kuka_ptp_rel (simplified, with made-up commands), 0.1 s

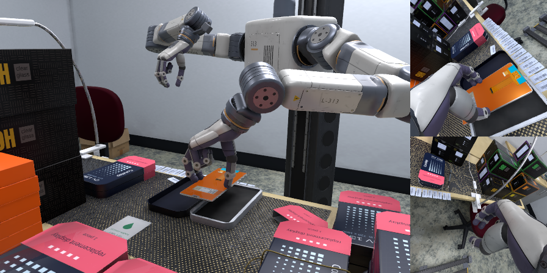R joints 96 43 -76 139 69 -102 91, 410 -111 914, 0 0 -100, 100 0 0, 24, tips 15 27 124, 24 66 125, 6 66 125, -10 40 66, -21 39 60. L joints 38 70 -37 99 98 -66 -40, 513 352 762, 0 0 -100, -55 84 0, 56, tips 13 -12 125, 23 -82 125, 6 -85 125, -11 -43 56, -22 -42 51. Torso joints 524. Base. Camera 827 926 1026, -44 -86 -26, -89 46 -1

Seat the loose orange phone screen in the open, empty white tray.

R: GRIP(24.3)
L: PTP_REL {A1 -2.32, A2 1.78, A3 0.49, A4 0.46, A5 1.24, A6 2.36, A7 -1.35}
L: GRIP(41.0)
